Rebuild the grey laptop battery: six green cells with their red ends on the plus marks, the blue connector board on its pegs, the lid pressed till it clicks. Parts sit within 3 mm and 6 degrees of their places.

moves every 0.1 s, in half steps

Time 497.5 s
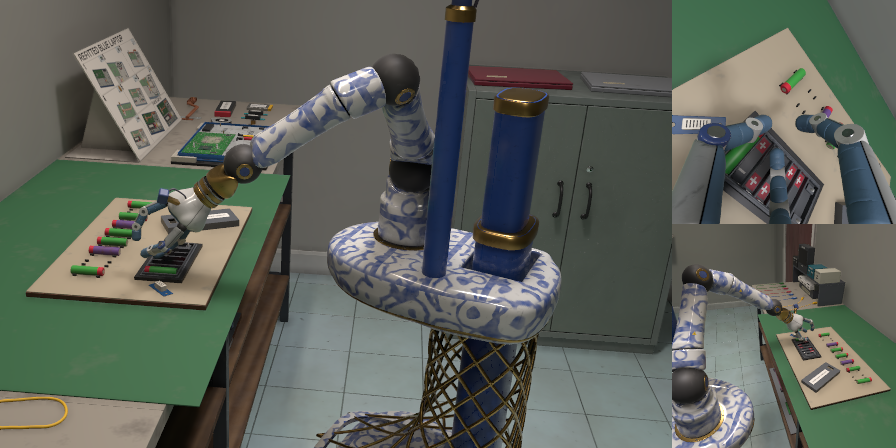C522 R417662614428569496476481595039t500477647i520512647m466510649e534579626

R433494582514496491500m513502497
R433500582514496491500m512502498
R432504585514496491500
R433508582514496491500
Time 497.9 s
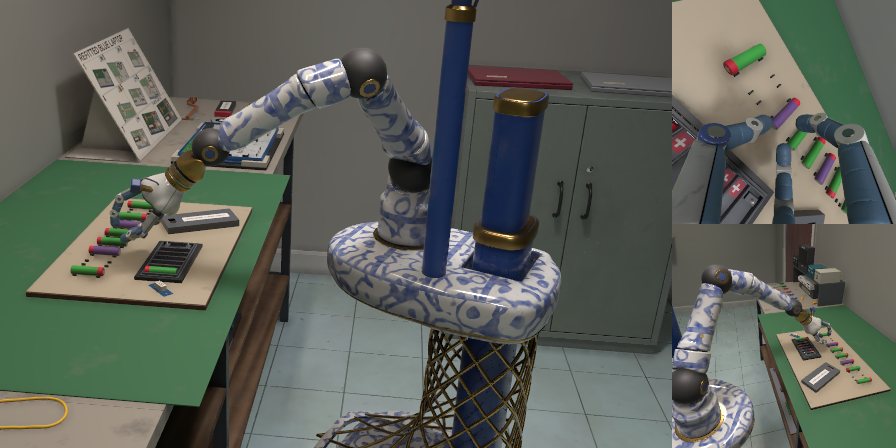C522 R403662631432573501472473592031t500477647i520512647m479512647e519578634

R438512575514496491500
R448512564510496493500
R463510544506498495500
R479504525
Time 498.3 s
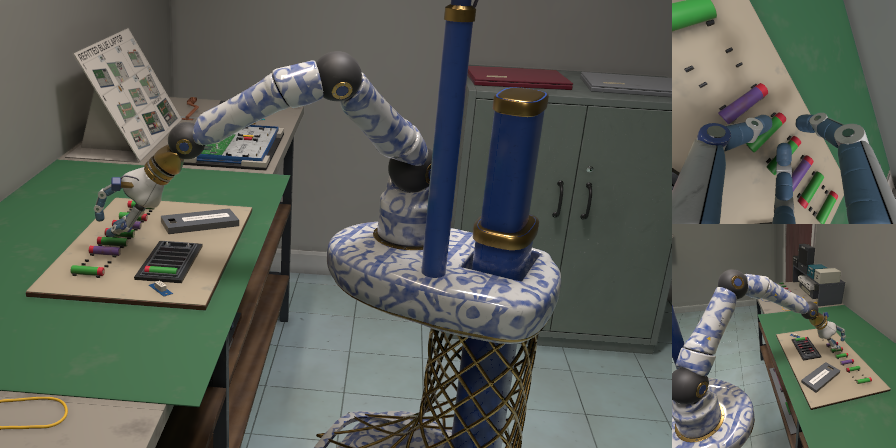C522 R393665643436576505469468590031t500477647i520512647m479512647e507582641

R492502511502500499500
hold
hold
hold
R502508499
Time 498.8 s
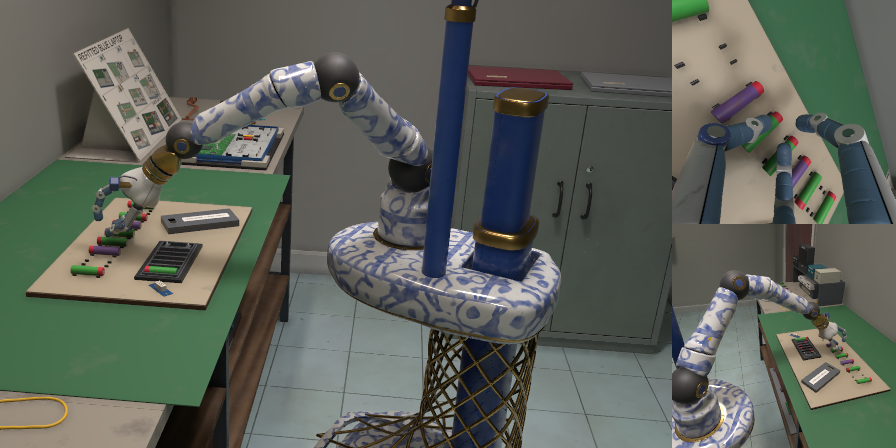C522 R392665644436576505469468589031t500477647i520512647m479512647e506582641

R503520496
R503526496
R501528497
R500524500
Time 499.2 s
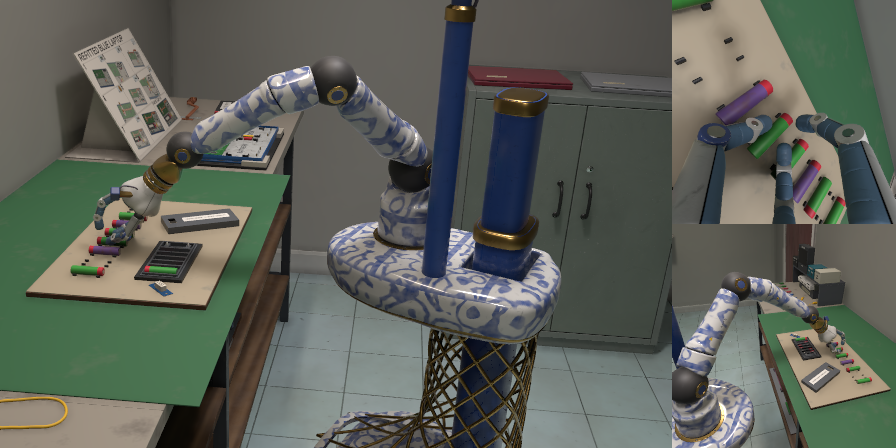C522 R393670643436576505469468589031t500477647i520512647m479512647e505584640

R501520502t500503500i498499500m503498500
R501512502t500505500i496497500m505497500
R500506500t500505500m504498500
R500504500t500505500i496497500m504497500
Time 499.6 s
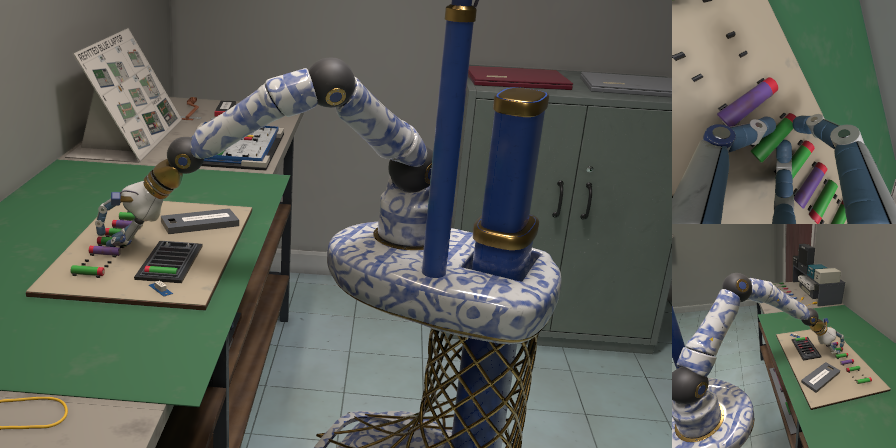C522 R393672643436576505469468590022t500482646i517509647m484510647e504585640

Rt500504500i495498500m504497500
Rt500502499i496498498m504498498
Rt500505497i493497496m508495495
R498500501i494497496
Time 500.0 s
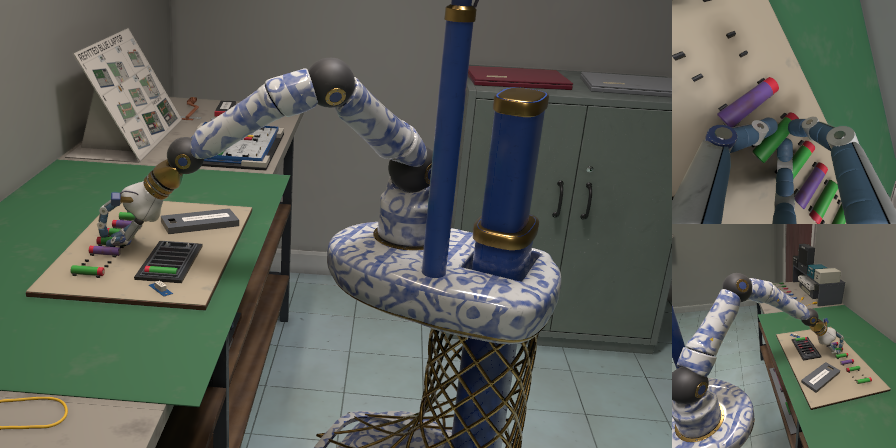C522 R393672643436576505469468590015t500483646i512507645m487509646e504585640

R500488500t500506498i495497498m507494497
R502476499t500505498i497498499m505495497
R508456494498500501500t500504499i501500501m503495498
R516446486m503494498
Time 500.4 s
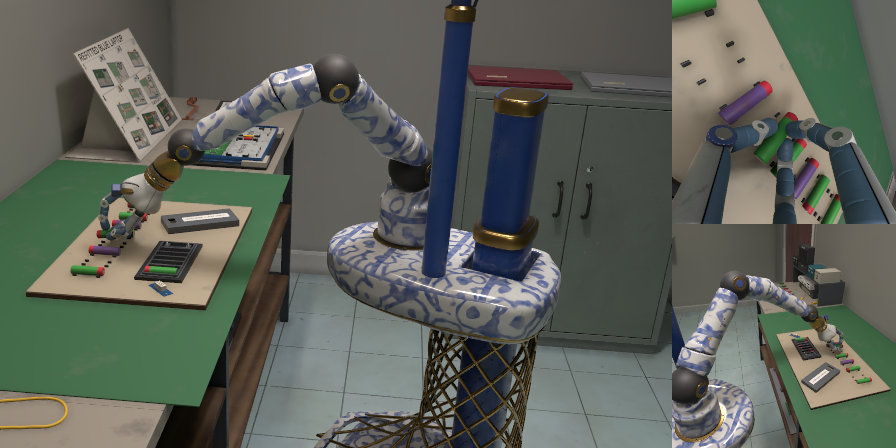C522 R394666642435576504469469590013t500483646i510506644m487509646e506583641

R537452470492500502500
R557468451488500503500t500503499i502502501m502495499
R570486441486500502500i500501500
R574498437486500502500m503495498
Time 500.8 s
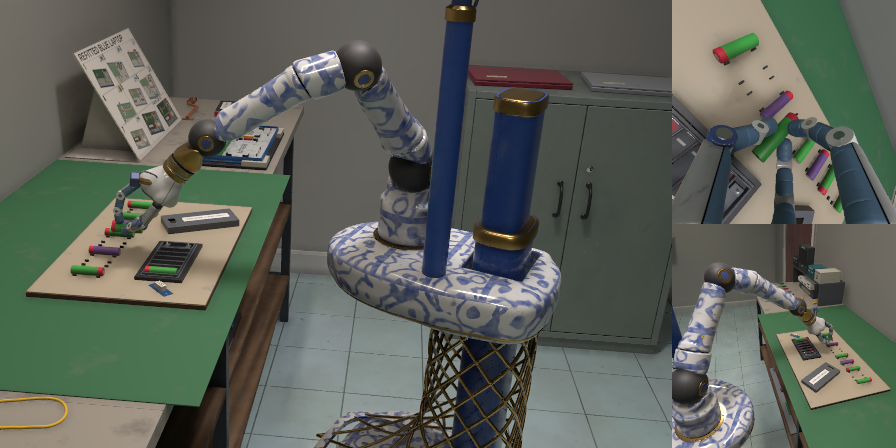C522 R405661632434575498469476592015t500483647i511507645m486509647e517576640

R577508433483500501500m503496498
R576512436483500501500
R570514441486498502500
R561516447487498501500
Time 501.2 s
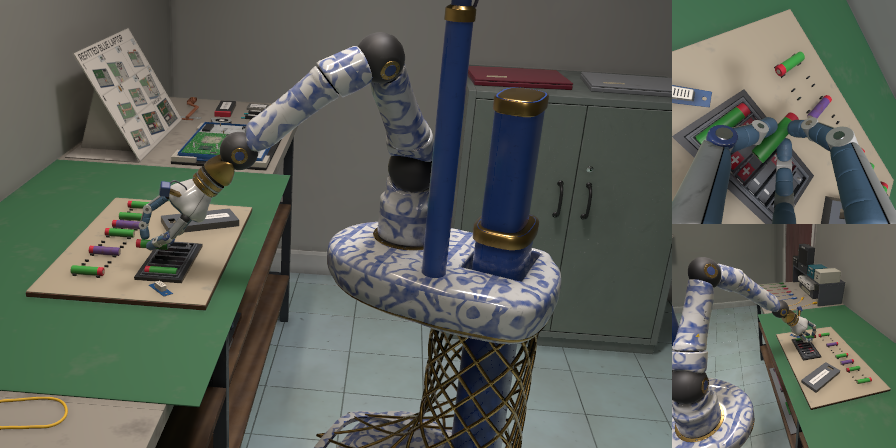C522 R421663618433573489469485594015t500483647i511507645m486509647e527571639

R546514461491500500500
R528510476496500500500
R513504490497500499500
hold
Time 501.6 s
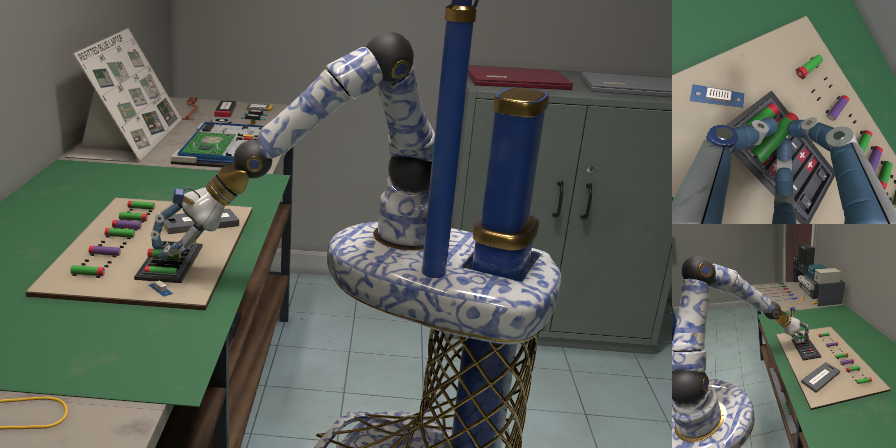C522 R426665614433573487469489594015t500483647i511507645m486509647e531571638

hold
hold
R499508498501502502500
R499518498499504503500t500503499m502497499
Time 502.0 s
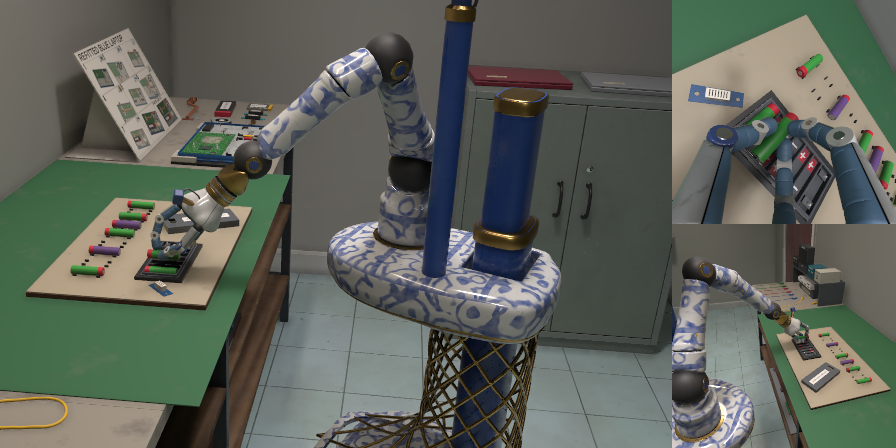C522 R426666614432572487470488595015t500483647i511507645m486509647e531571637

R499522498t500501500m501499500
R501518502t500499500i501500500m499500500
Rt500499500i501501500m499501500
Rt500498499i502501500m498501499
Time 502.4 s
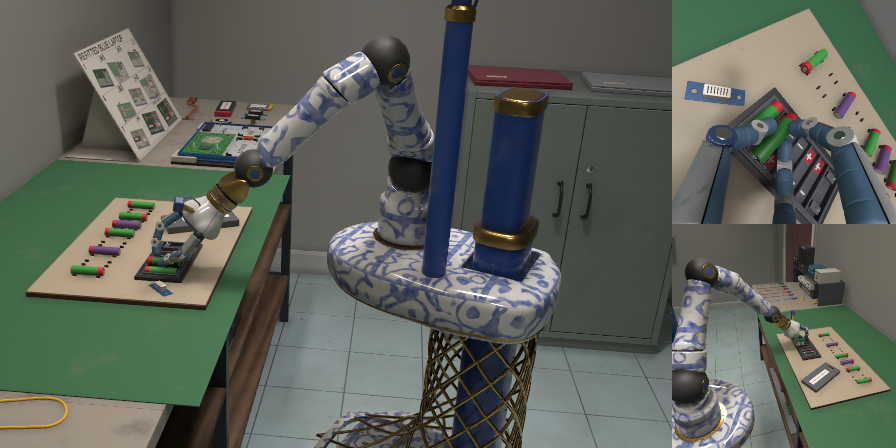C522 R426669614432572488471489595017t500482647i512507645m485510647e530572636

Rt500497500i503502500m498501500
Rt500496500i503502500m497501499
Rt500495501m498501500
hold
R499498498t500495501
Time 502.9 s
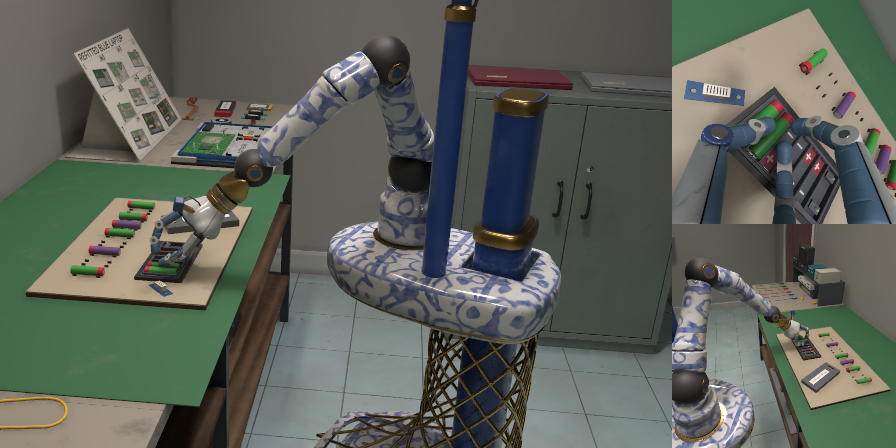C522 R426669614432572488471489595023t500480646i515509645m482511646e530572636

R499490498
R498482496
R498478490t500498501i501500500
R497482479t500502500i502501501
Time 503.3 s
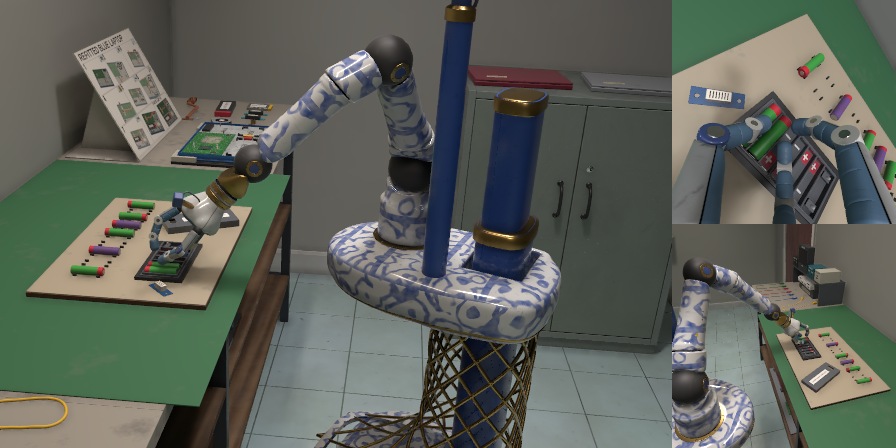C522 R426666613432572488471489595026t500476647i515509645m482511647e531572636

R495494480i503501501
R496510486i503501502
R497520493i502501501
R499522498
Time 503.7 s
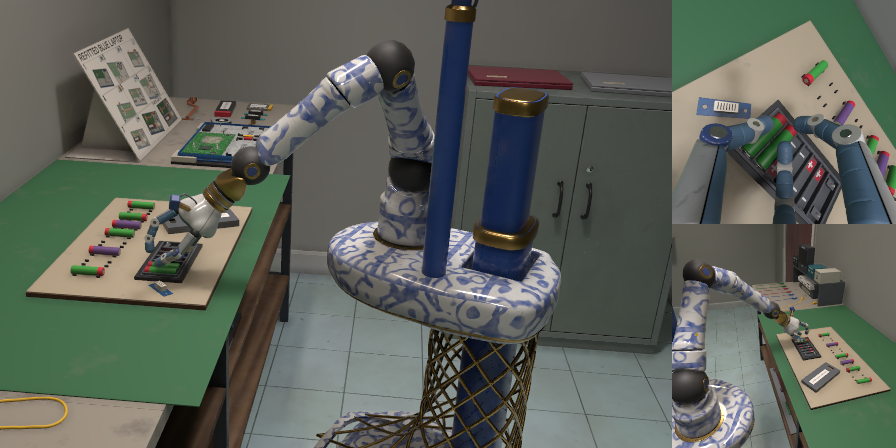C522 R425667609432572488471489595026t500478647i518510646m484512646e531574633

R500522500m497499501
R500524500
R499518498500500500500m490500504
Rm487500505
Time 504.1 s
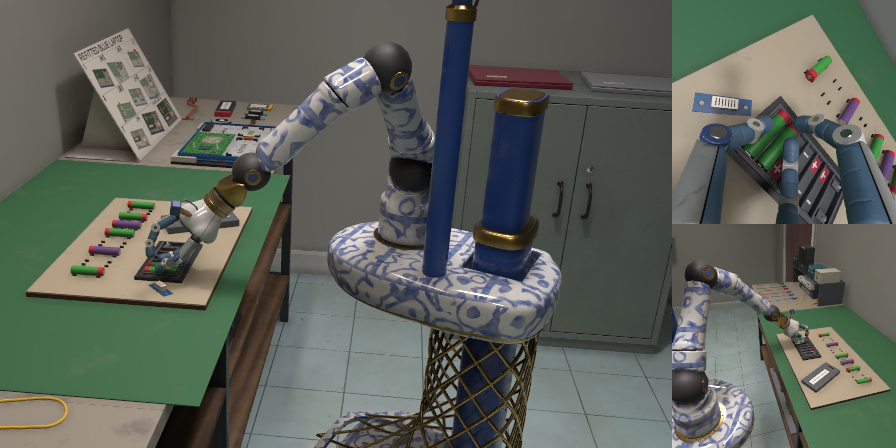C522 R425670610431572488471488595023t500478647i518511646m493514642e530575632

Rm483500506
Rm481499507
R498508496m479498507
R498500496m477498508
R498486496m475498508
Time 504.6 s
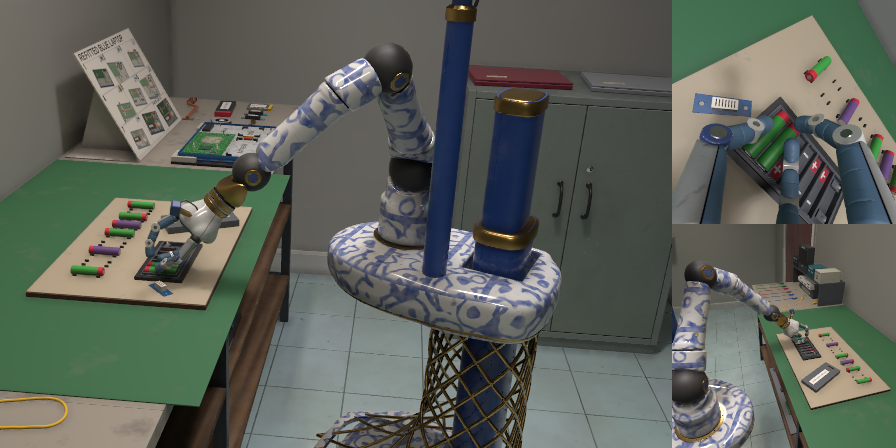C522 R425669610431572488472488595024t500478646i518511646m491514643e531575632

R500466496m474498507
R501452497m476497505
R502454499m483496502
R501466502m504498499
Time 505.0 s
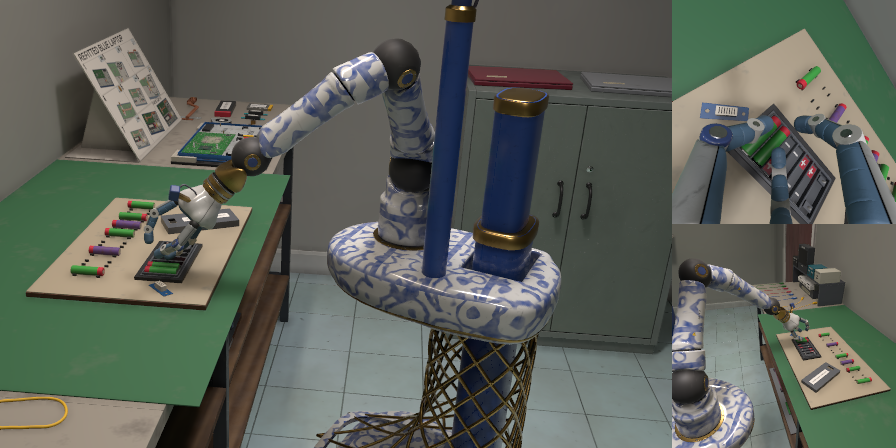C522 R425661609432572488471489595037t500478646i518511646m465511650e535573633

R498482501m514500497
Rm516501497
hold
hold
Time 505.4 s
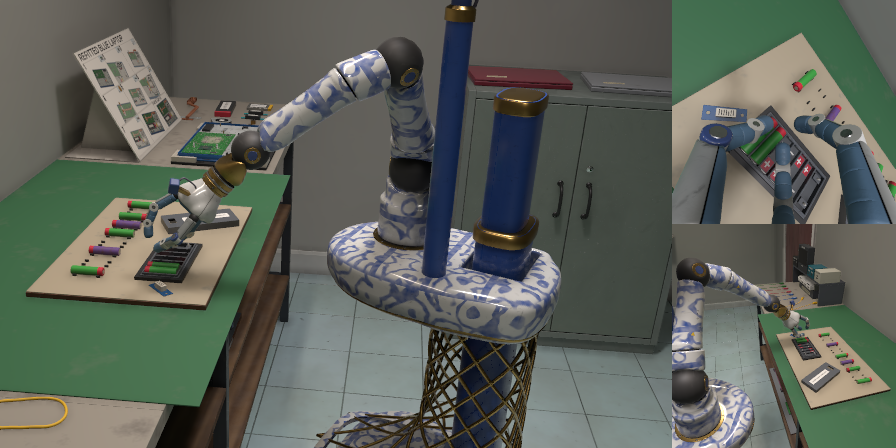C522 R425659609432572488471489595028t500478647i518511646m479511648e536572633

Rm502500499 B499502500
B496509500
B493517500
B491522500
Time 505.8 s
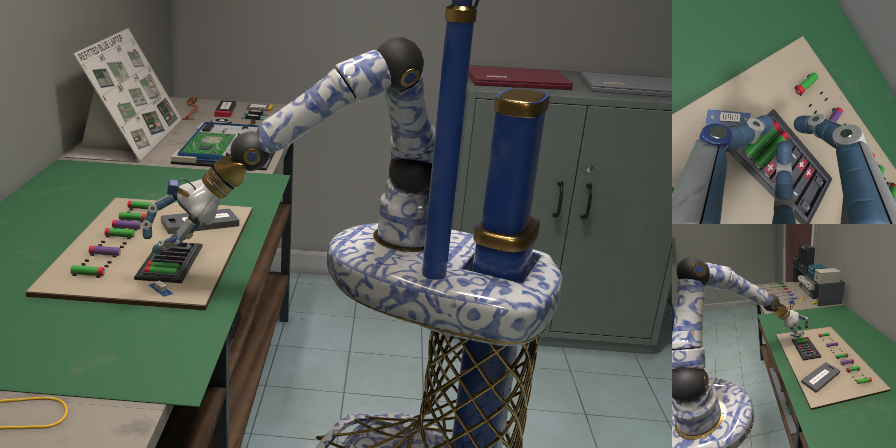C522 R425659606432572488471489595027t500478647i518511646m481511647e536572630

B492520500
B494514500
hold
hold
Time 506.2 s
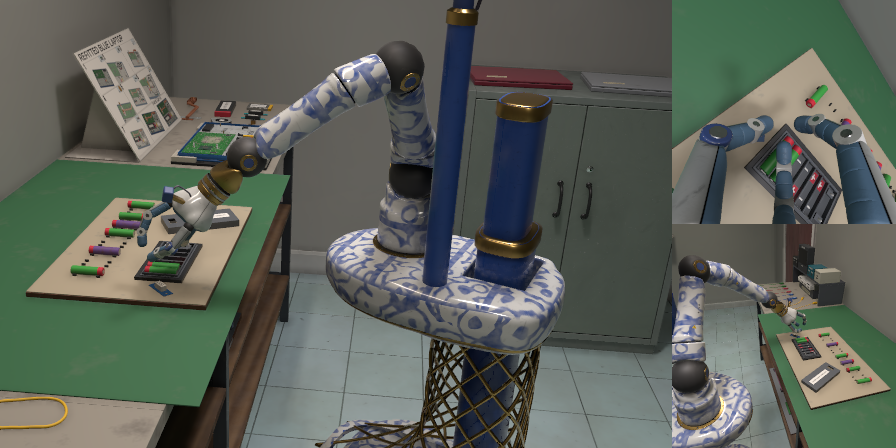C522 R424659599432572488471489595027t500478647i518511646m481511647e535572623

hold
hold
hold
hold
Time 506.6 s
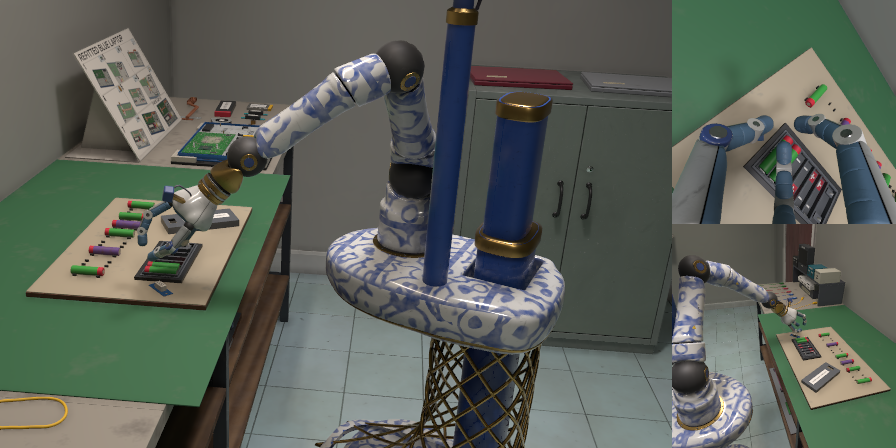C522 R424659599432572488471489595027t500478647i518511646m481511647e535572623

R488500503502500499500t500498500i502501500m498501500
R474502506506500499500
R447506509511500499500
R426508512515500500500
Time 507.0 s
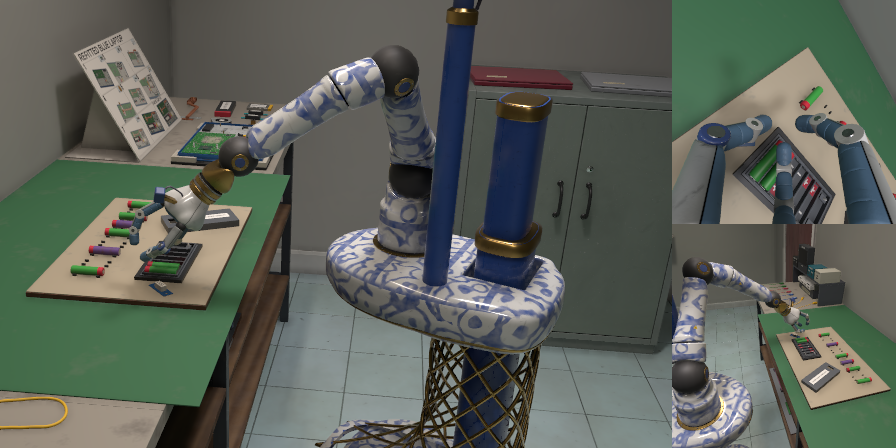C522 R418659601432573491471485595030t500476647i520512646m480512647e531575621

R408512516519498498500
R401514520521498497500
R406516520519500498500
R417518517515500500500
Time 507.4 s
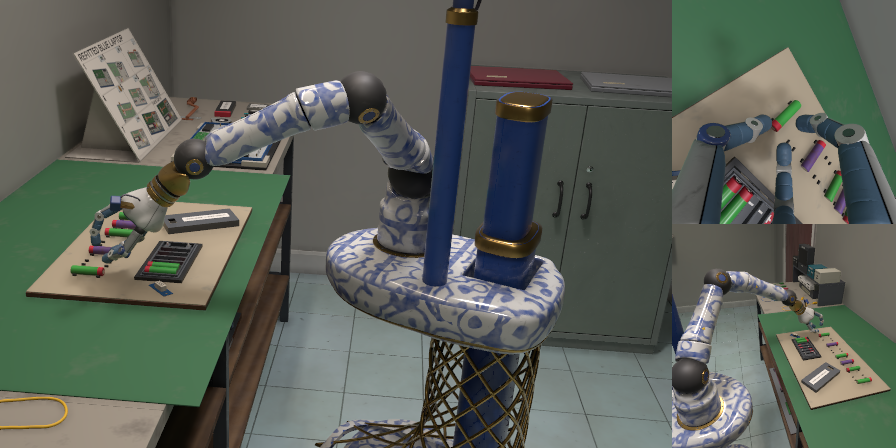C522 R399662605434575501471473592031t500476647i520512646m480512647e516588615

R439514511512498501500
R461510507507498501500
R482504504
R494500501501500502500
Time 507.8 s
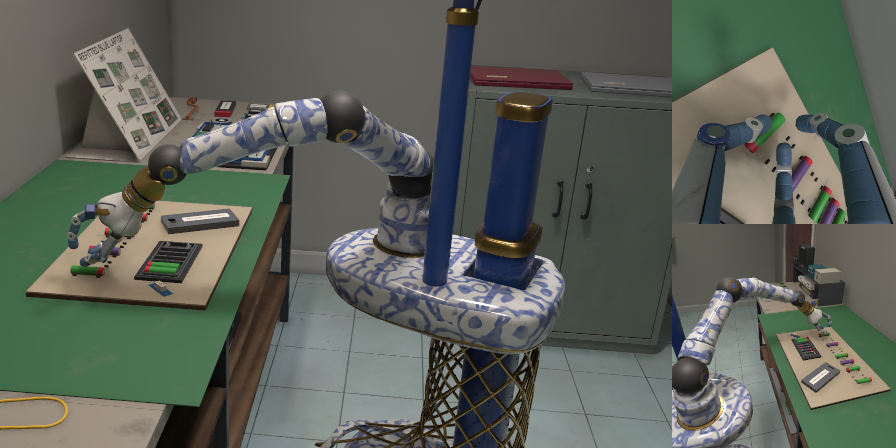C522 R390665607434575505470467590031t500476647i520512646m480512647e508595615

hold
hold
R501510502
R500520504500502500500
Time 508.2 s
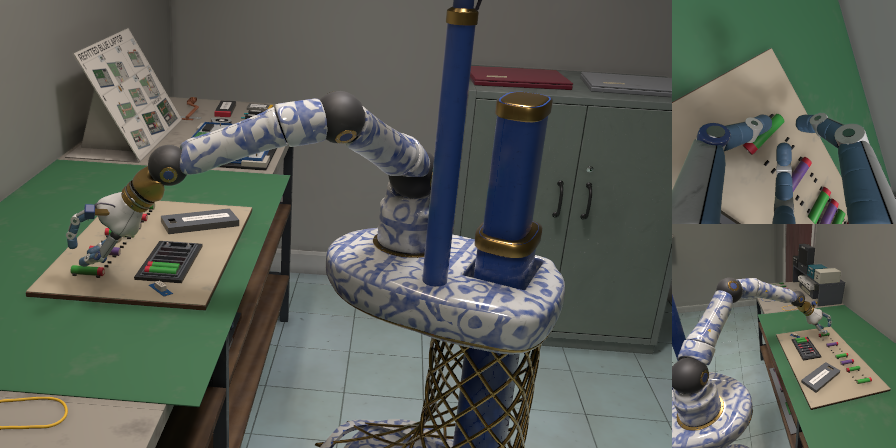C522 R389665607433574505470467589031t500476647i520512646m480512647e509595615

R500528504
R501528502
R500524500
R500518500t500503500i498499500m502499500
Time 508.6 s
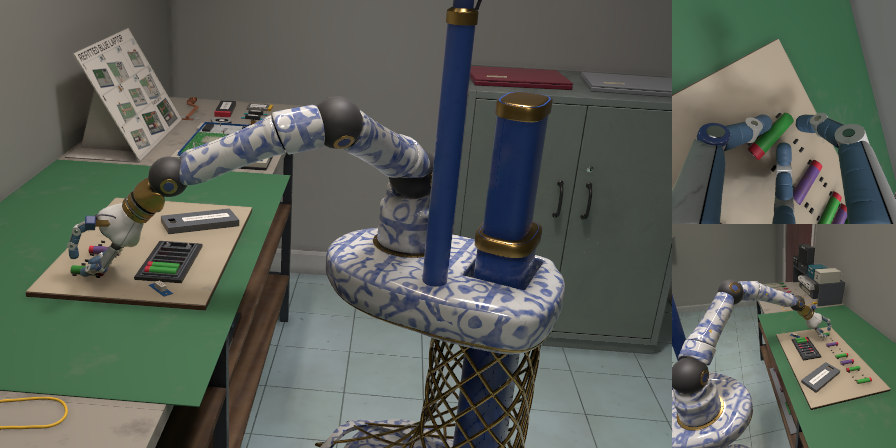C522 R389671607434574506471467590031t500476647i520512646m480512647e508598614

R500512500t500505500i496498500m504498500
R500506500t500505500
R501504502t500505500i496498500m504497500
Rt500505500i496497500m504497500
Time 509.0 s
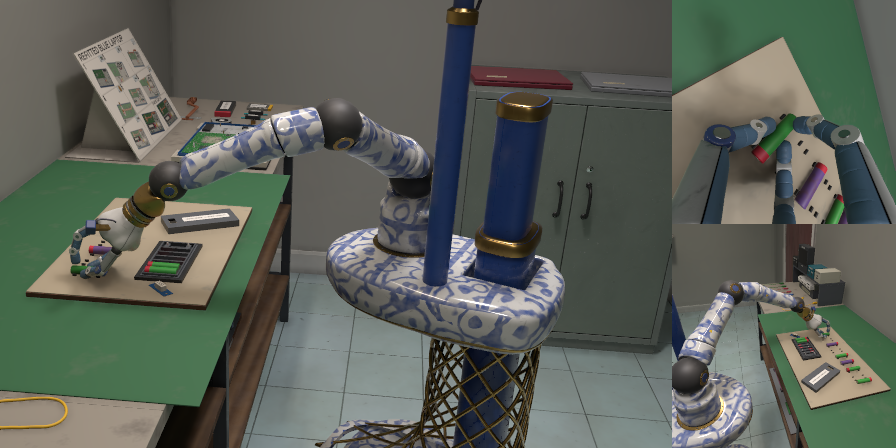C522 R390672607433574506471467590022t500482646i516510646m483510647e507598613

Ri496497500m504497500
Rt500502499i497498498m504498498
R498498501t500505497i494497496m508495495
R498488501
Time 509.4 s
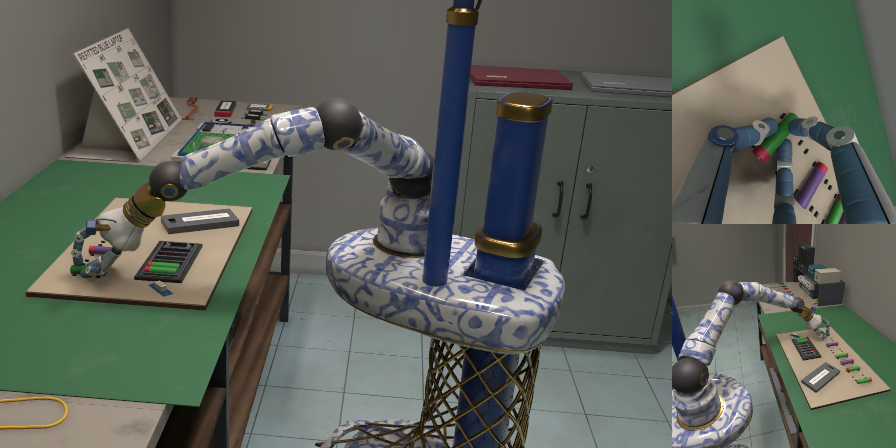C522 R390672607434575506471467590015t500484646i512507645m486509646e507598613

R501472502t500506498m506494497
R513452505498500501500t500504499i501500501m502495499
R528442509496500500500i501500501
R558452519489500501500
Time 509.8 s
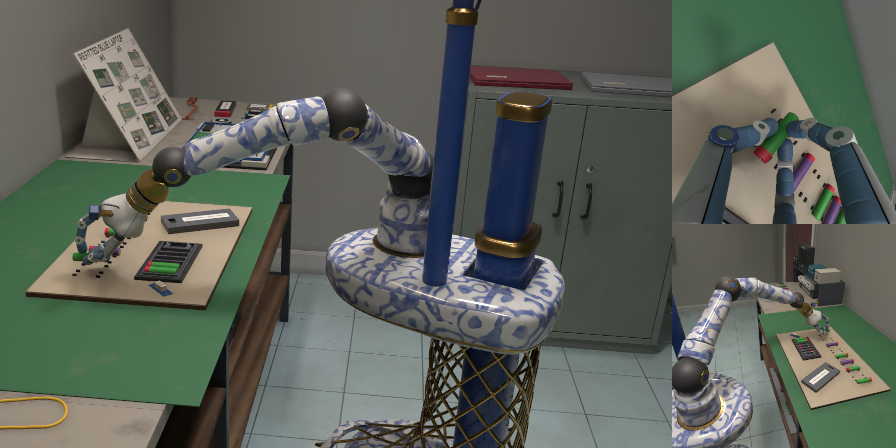C522 R392664608433574505471468590014t500484647i510506644m486510647e511592615

R584472529484500503500
R600492535481500502500
R604508538481500502500
R598518536483500501500i499500500m504494497
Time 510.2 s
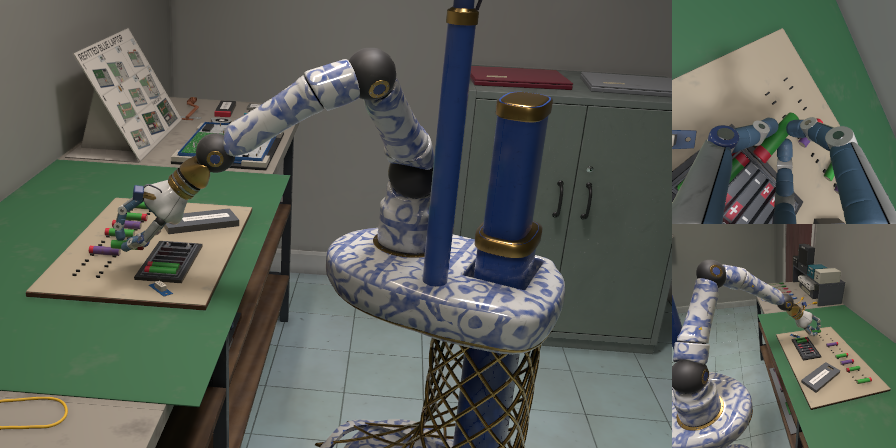C522 R411661614432573495471479593014t500484647i511506644m486509647e524575626

R590520531483500501500t500505498i498499500m505493497
R566516522487500500500t500506497i497499499m506493496
R541512516493500499500i497498498
R519506507t500504498i500500499m504494498
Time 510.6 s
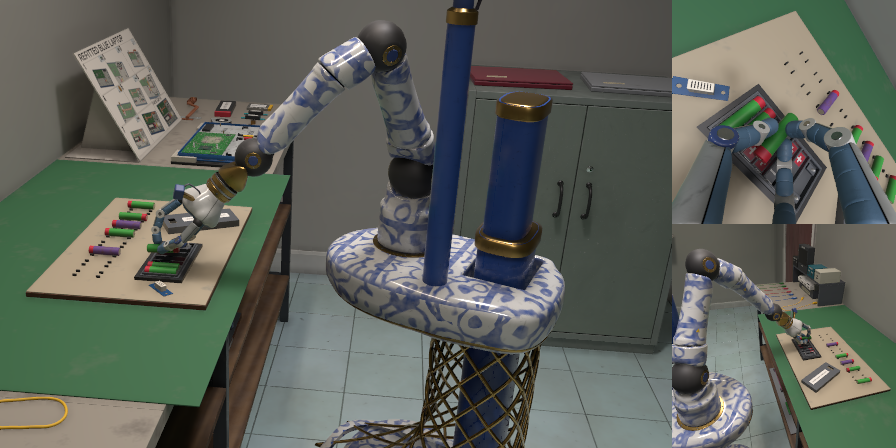C522 R426664618431571488471487595013t500484646i509505644m486509646e528566639

Rt500504498i501500500m504494497
Rt500505498i501501501
Rt500504498i501501501m503495498
R500500500i501501501
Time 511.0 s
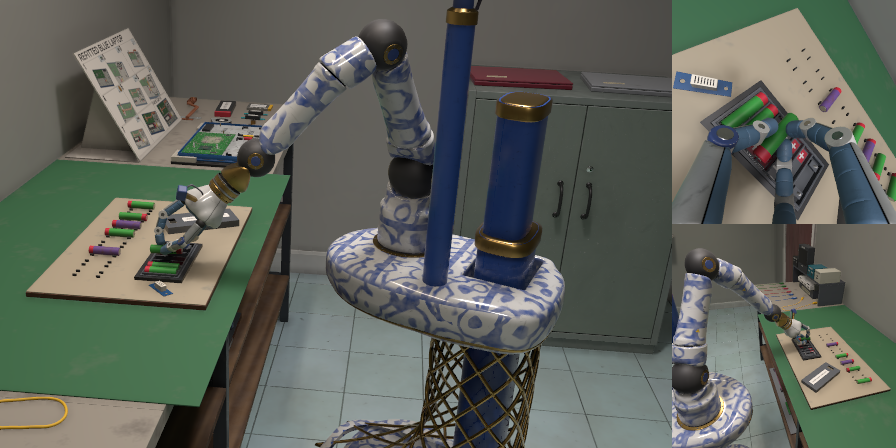C522 R426665618431571488471487595014t500484646i510506644m485509646e528565639

R501504502499502503500
R503510501500504504500
R502516499501504506500
R501516497501502506500t500503499m502496499
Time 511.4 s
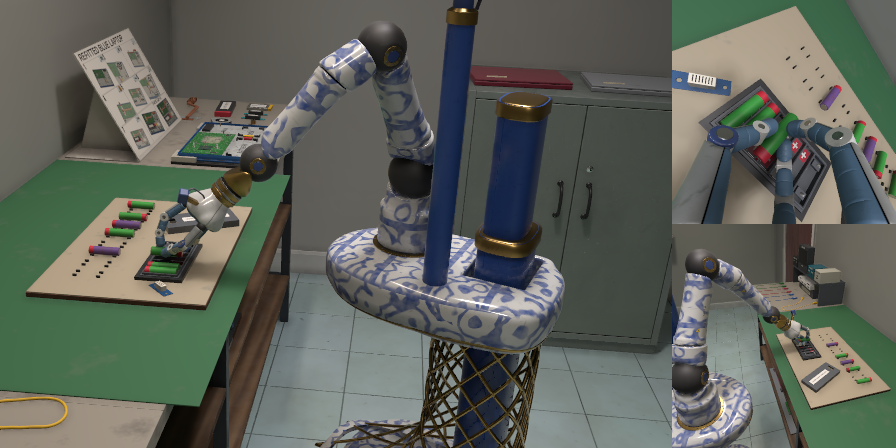C522 R427667618429569489473487595014t500484646i510506645m485509647e528566638

R502516499t500501500m501499500
R501512502501502502500t500499500m499500500
Rt500499500i501501500m499501500
Rt500498499i502501500m498501499
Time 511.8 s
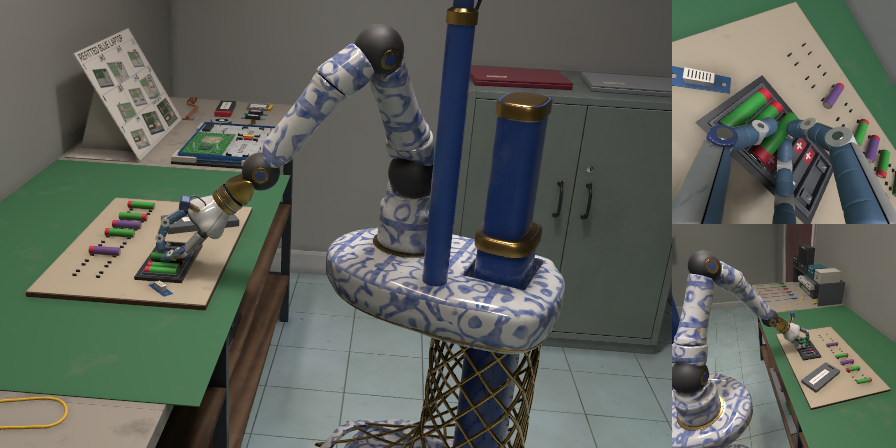C522 R427669618427568491474486596016t500483646i510506645m484510647e526567636

Rt500497500i503502500
R500500500t500496500i503502500m496501500
hold
Rt500496500
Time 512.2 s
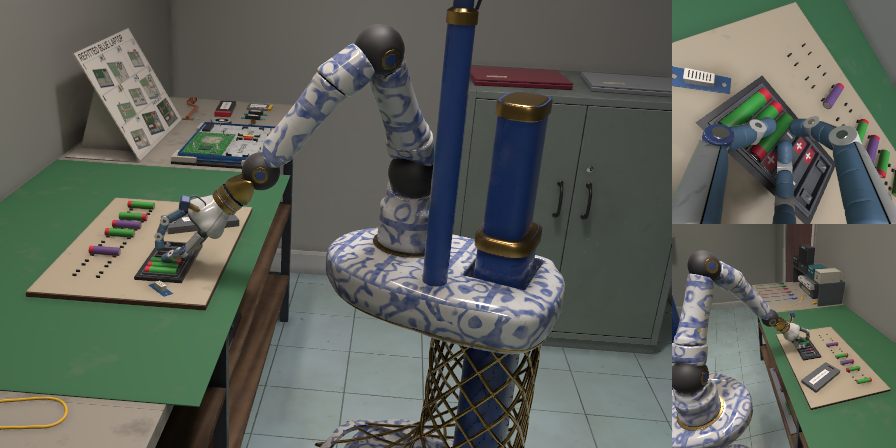C522 R427669619427568491474486596020t500481645i513508645m483511646e527567636

R500498500t500496501m496501501
R499486498
R499476494m496501500
R497480484t500500501i502501501m499500500
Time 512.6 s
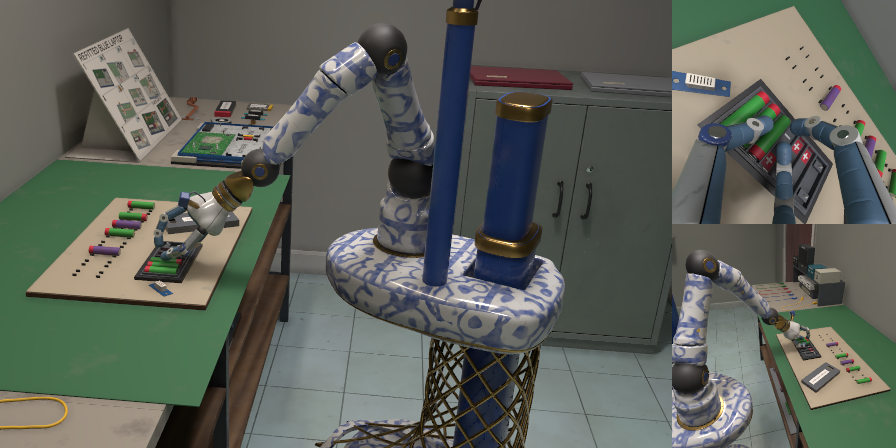C522 R427667618428568491474486596025t500478646i514508645m480512647e529567636

R493492475t500501500i503502501m501499499
R492508479i504502502m502499500
R498522492
R500526500i502501501
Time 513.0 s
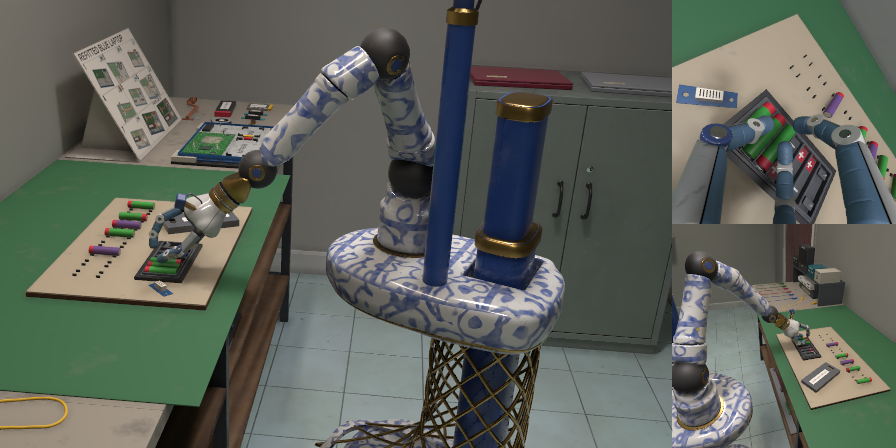C522 R426667615427568491474486596025t500479646i517510646m485512645e528569633

R500526500
R499520498m492500503
Rm488500505
Rm484499506
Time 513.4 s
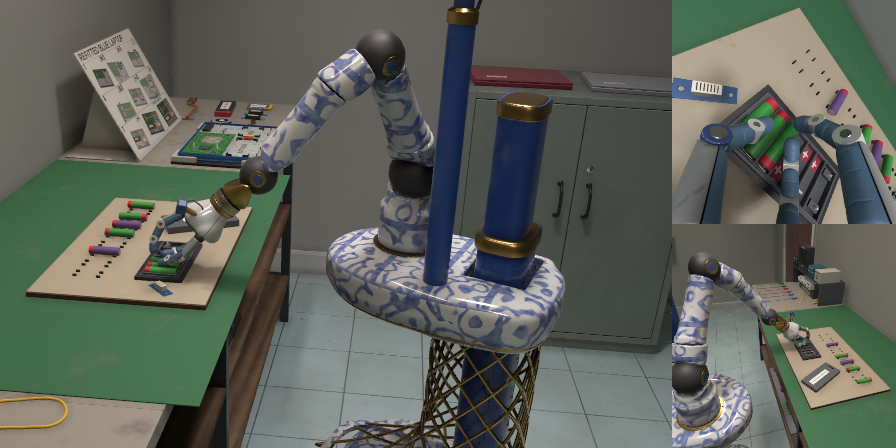C522 R426670615427568491475485596022t500479646i518511647m494514642e527569633

Rm482499507
Rt500499501m479499507
R499496498m477499508
R497484499m475498508
R493470514501498497500m475498507
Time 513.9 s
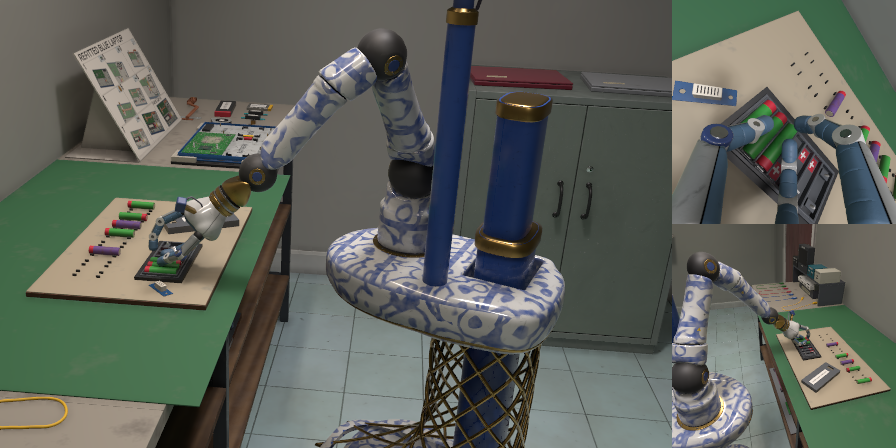C522 R425668615427568491474485596025t500478647i518511647m486514646e528569633

R485464534503498496500t500498500i502501500m476498504
R472470562505500496500m482498501
R461480582507500497500m505500498
R455490594509500496500m513501497
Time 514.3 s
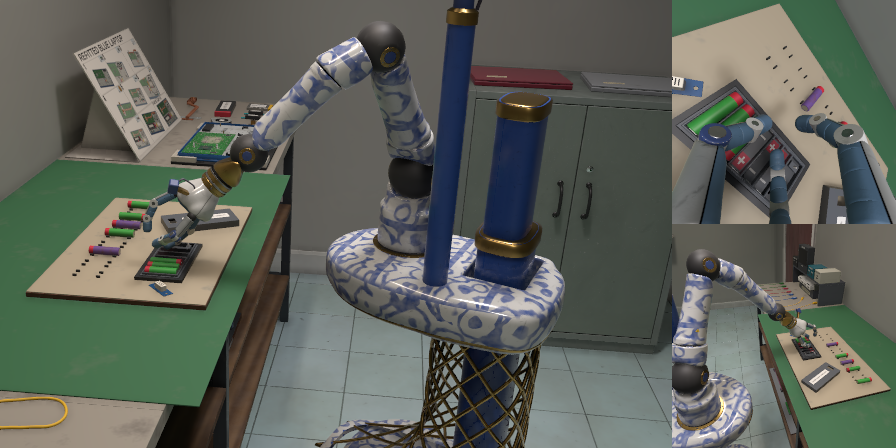C522 R420662626429570493473483595039t500477647i520512647m465511649e526566640

R455496598510500493500m514501497
R454498596510498493500m508500498
R455498598508498494500
R457500597509500496500
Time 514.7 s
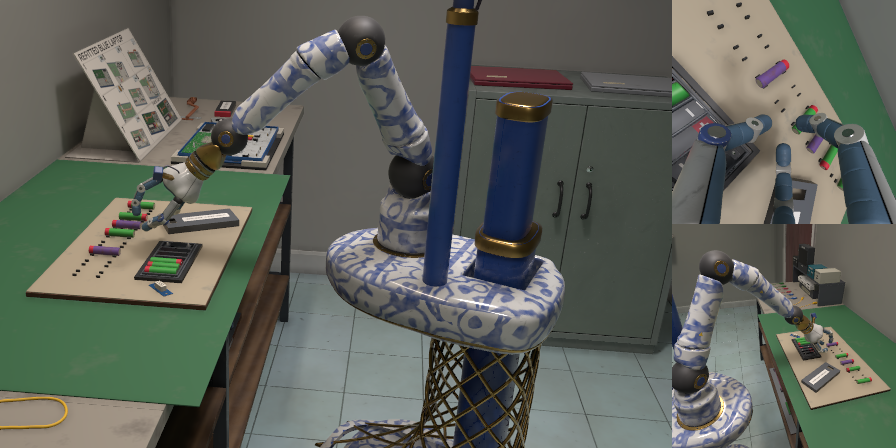C522 R411661646432573497471477593031t500476647i520512647m479512647e517566651

R456502595509500496500
R454508596511498495500
R454510596510498493500
R458510590508500494500
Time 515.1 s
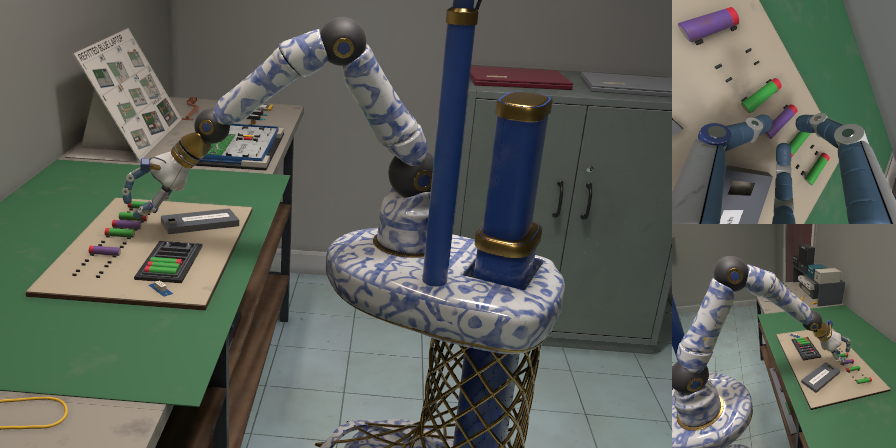C522 R401663666435576502469472591031t500476647i520512647m479512647e508568661

R464510579507500497500
R474510558505500497500
R484506536504500498500
R492502517
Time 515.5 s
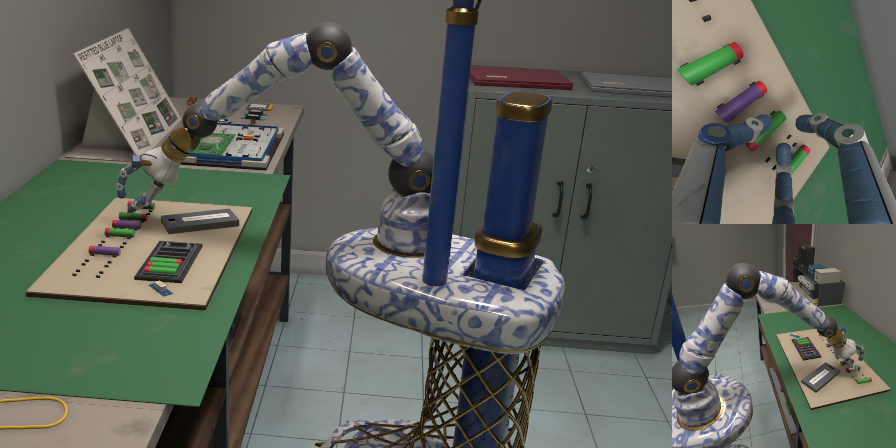C522 R396665679437578505468469590031t500476647i520512647m479512647e502572667

hold
hold
hold
R502510495
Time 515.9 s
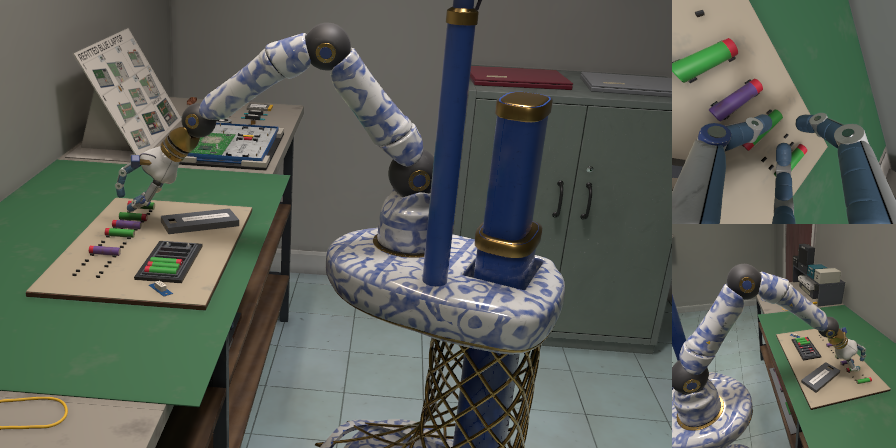C522 R395665680437578505469469590031t500476647i520512647m479512647e502572667

R501518493
R501526493
R502528495
R501524497
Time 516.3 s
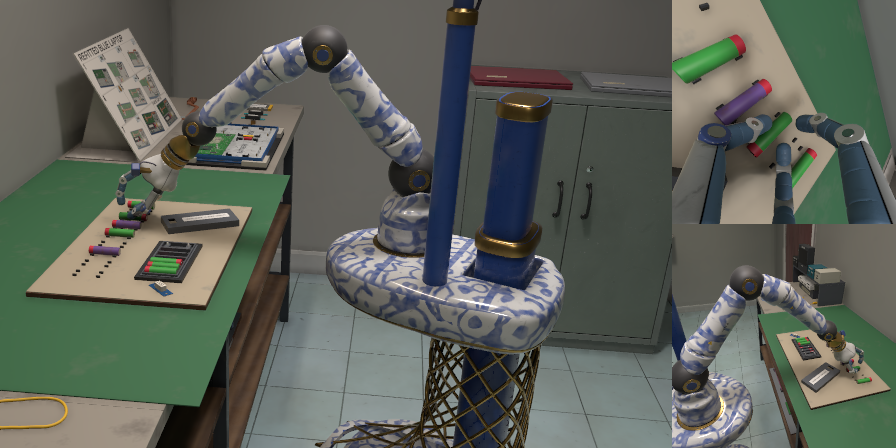C522 R396669679437578505469469590031t500476647i520512647m479512647e500574667

R500518500t500504500i498498500m503499500
R501512502t500506500i496497500m505498500
Rt500506500
Rt500506500i495498500m505497500
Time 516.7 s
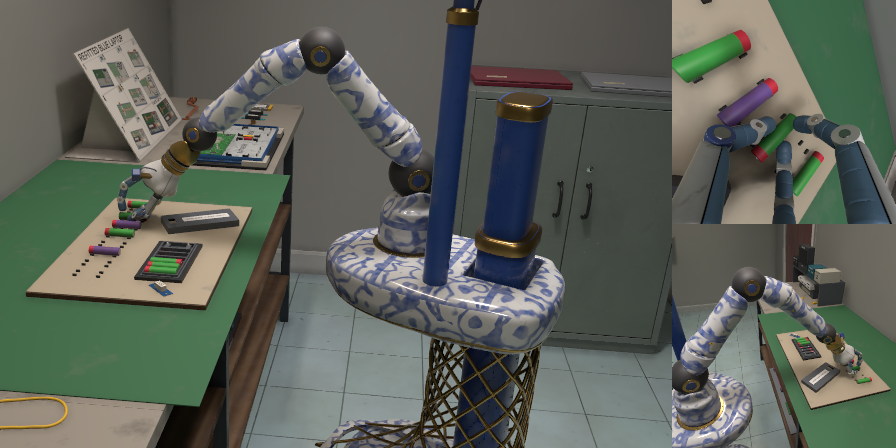C522 R396672678437577505469469590023t500482647i517510647m483510647e499574668

Ri495498500m505497500
Rt500502499i498499499m502498499
Rt500505497i495497497m506496496
R498500501t500506496i494496496m508495495
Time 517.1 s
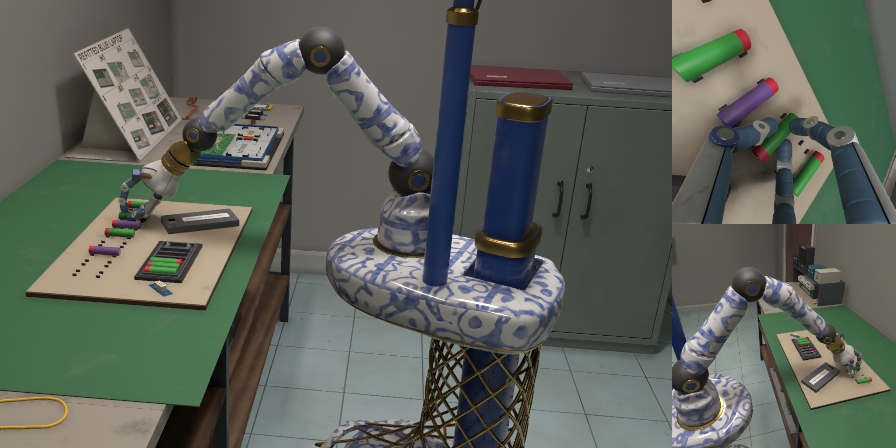C522 R396672678437577505469469590016t500484647i513508646m485509647e499574668

R500488500t500506497m507495496
R502472499t500506498i496498498m506495497
R507452488t500504499i500500501m504494498
R516442473498500501500i501501501
